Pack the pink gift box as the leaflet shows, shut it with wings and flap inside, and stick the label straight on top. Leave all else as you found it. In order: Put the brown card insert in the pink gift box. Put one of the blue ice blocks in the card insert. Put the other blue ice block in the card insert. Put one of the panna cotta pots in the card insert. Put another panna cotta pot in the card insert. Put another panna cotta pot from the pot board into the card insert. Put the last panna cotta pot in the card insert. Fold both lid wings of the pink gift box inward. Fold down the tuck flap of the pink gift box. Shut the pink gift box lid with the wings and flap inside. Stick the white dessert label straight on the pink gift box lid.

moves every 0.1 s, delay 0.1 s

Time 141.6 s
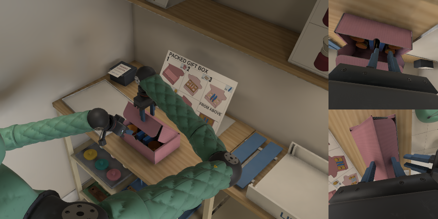C541 R485765545501600501429501430045e549726436 L464780539548574547430500571025e315764500

L512519509
L509515508
L508512507
L508511506500501500500
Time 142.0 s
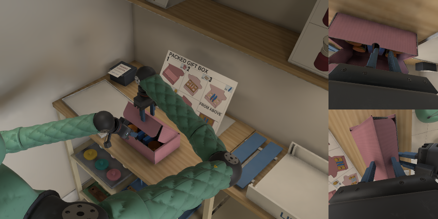C541 R485766545501600501429501430045e549726437 L469787543548574547430500571028e319766499

L507510506
L506510506
L507510506
L507510506e511500502
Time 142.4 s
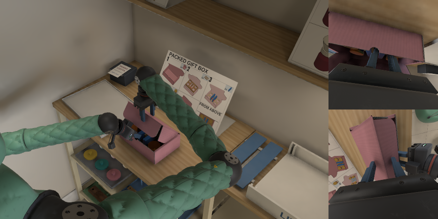C541 R485766545501600501429501430045e549726436 L472792546548574547430500572028e322767499

hold
L501500500
hold
L499499499501500500472
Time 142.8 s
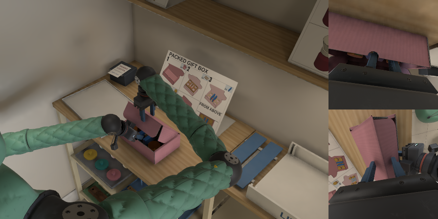C541 R485766545501600501429501430045e549726437 L474795548548574547430500572028e324767499

hold
hold
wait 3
L499498500
L498498501
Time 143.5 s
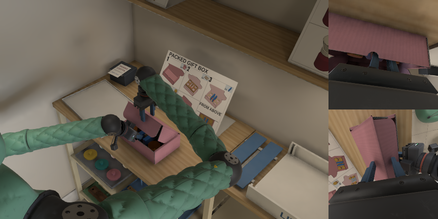C541 R485766545501600501429501430045e549726436 L474796548548574547430499572019e324768499

L498498502
L498498501
hold
hold
